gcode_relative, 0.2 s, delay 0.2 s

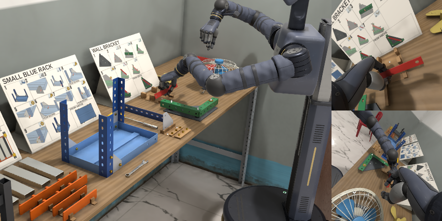R 411 -230 1053, 0 1 -100, 50 87 0, 7, tips 15 31 124, 15 63 125, 6 43 74, -10 40 66, -21 39 59. L 604 -83 840, 2 -3 -100, -97 23 -3, 0, tips 16 -44 122, 23 -52 124, 6 -54 124, -10 -43 56, -22 -42 51. Base. Camera 464 2002 1638, 6 -92 -39, -99 -9 5

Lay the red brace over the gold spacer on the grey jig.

T2 G91 G1 X1.5 Y-0.6 Z6.0 A-2.0 B-6.1 C-0.2 S0.0
T2 M100 (thumb) -0.1 -2.7 -0.6
T2 M100 (middle) -0.8 2.0 0.2
